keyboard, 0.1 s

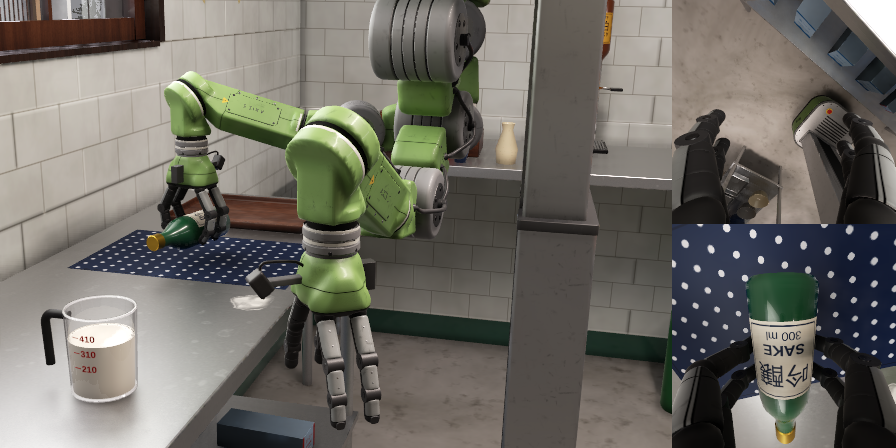R -260 426 1517, 0 100 0, 88 0 -47, 52, tips 18 -34 147, 18 34 147, -18 34 147, -18 -34 146. L -1 400 833, 0 100 0, -36 0 93, 126, tips 18 74 147, 18 -74 147, -18 -74 147, -18 74 147. Base. Camera 484, 0 26 97, 100 -2 0

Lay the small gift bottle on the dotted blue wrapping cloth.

R> d2 f1 w9 q2 x15
